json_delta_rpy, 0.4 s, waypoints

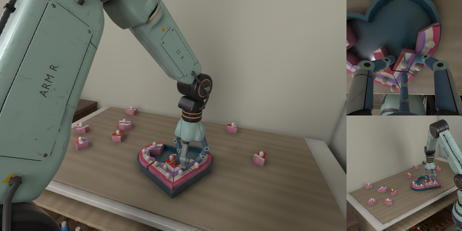R 2 -472 60, 3 1 -100, -97 23 -3, 50, tips 0 -31 147, 30 17 148, -29 17 148. Base. Camera -280 -14 452, 55 -73 -40, -79 -61 2

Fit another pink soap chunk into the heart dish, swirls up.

{"arm": {"position": {"x": -25.4, "y": -29.1, "z": 20.7}, "rotation": {"roll": 0.3, "pitch": -0.2, "yaw": 0.5}, "grip": 0.21, "thumb": {"thumb_x": 0.0, "thumb_y": 9.7, "thumb_z": 0.1}, "index": {"index_x": -9.5, "index_y": -5.2, "index_z": -1.1}, "middle": {"middle_x": 8.8, "middle_y": -5.3, "middle_z": -0.8}}}
